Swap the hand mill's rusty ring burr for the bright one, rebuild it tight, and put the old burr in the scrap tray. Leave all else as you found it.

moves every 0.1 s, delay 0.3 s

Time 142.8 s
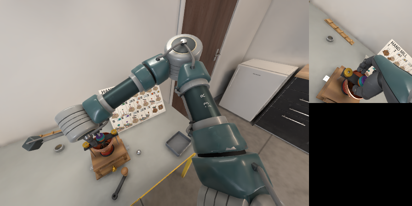C537 R438599310501600500445500584039t515520624i524574626m507574625r490540566l478539560e523522323

R507500476t499505499
R476500466t500502500
R469500478
R488501499
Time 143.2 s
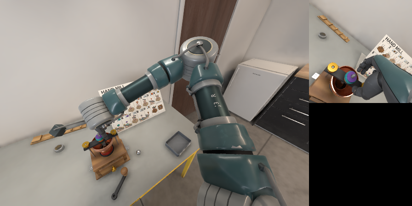C537 R448599316500600500446500584039t515519625i523573625m507573625r490540566l478539560e534523324

R507499514
R509499512t500499500
hold
hold
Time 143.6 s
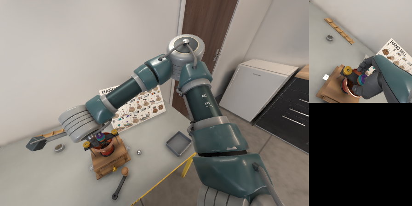C537 R442599310501600500445500584038t515521625i523573625m507574625r490540566l478539560e526522323

hold
hold
hold
Rt500506500i500495500m500495500
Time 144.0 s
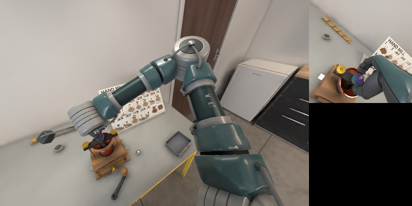C537 R443599313500600500445500584038t515520625i523573625m507573625r490540566l478539560e528522324

hold
Ri500495500m500495500
Rt500500499i500495500m500495500
Rt500505499i500499500m500498500r500500499
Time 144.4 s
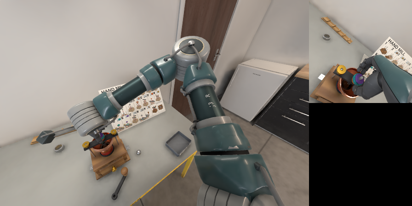C537 R443599313500600500445500584036t515521625i523572625m507572625r490540566l478539560e528522324

Rt501510498i500498499m500497499r500500497l501500498
Rt501515497i500497499m500496498
Rt501513497i499496499r500500497l501500497
R500499499t501513497i499494499m499493498r500500497
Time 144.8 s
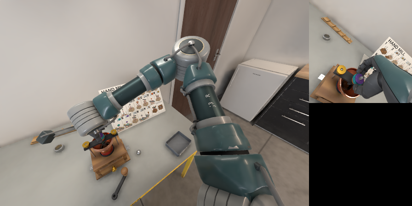C537 R443599313500600500445500584029t515523624i524567626m507568626r490540566l478539560e528522324

R500498499t501513497r500500497l500500498
R500497499500508500500r500500497l500500498e494494496
R500498499500522500500t501514496i499493498r500500497l500500498
R499498499500533500500m500493497l500501498
